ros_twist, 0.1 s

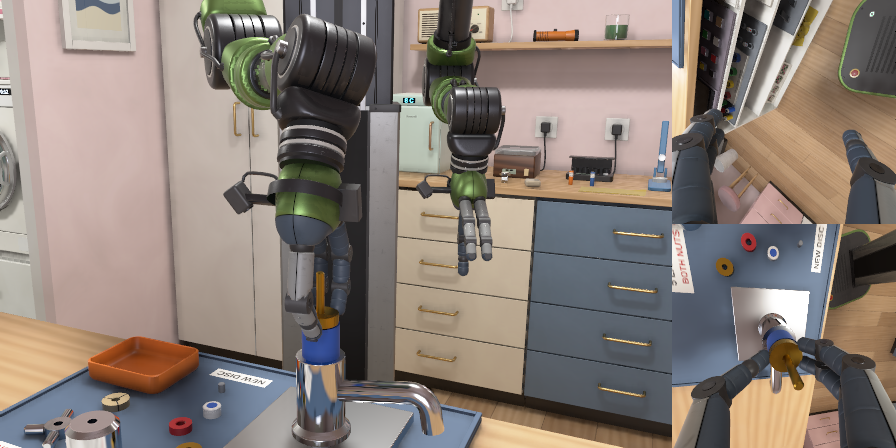R 667 5 148, -20 5 -98, -95 24 21, 28, tips 0 -22 145, 12 22 147, -12 22 147. L 254 220 84, 44 0 -90, -90 0 -44, 126, tips 0 75 145, 12 -74 147, -12 -74 147. Base. Camera 1268 41 375, -97 -3 -22, -3 100 0

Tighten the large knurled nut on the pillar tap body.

right_twist: {linear: {x: 0.000, y: -0.006, z: -0.002}, angular: {x: 0.02, y: 0.01, z: -2.03}}
right_gripper: {position: 0.013}
right_thumb: {thumb_x: 0.000, thumb_y: 0.010, thumb_z: -0.010}
right_index: {index_x: 0.000, index_y: -0.017, index_z: -0.005}
right_middle: {middle_x: 0.000, middle_y: -0.018, middle_z: -0.008}
left_twist: {linear: {x: 0.000, y: 0.000, z: 0.000}, angular: {x: 0.00, y: 0.00, z: 0.00}}
left_gripper: {position: 0.126}
left_thumb: {thumb_x: 0.000, thumb_y: 0.000, thumb_z: 0.000}
left_index: {index_x: 0.000, index_y: 0.000, index_z: 0.000}
left_middle: {middle_x: 0.000, middle_y: 0.000, middle_z: 0.000}
cmd_vel: {linear: {x: 0.000, y: 0.000}, angular: {z: 0.00}}
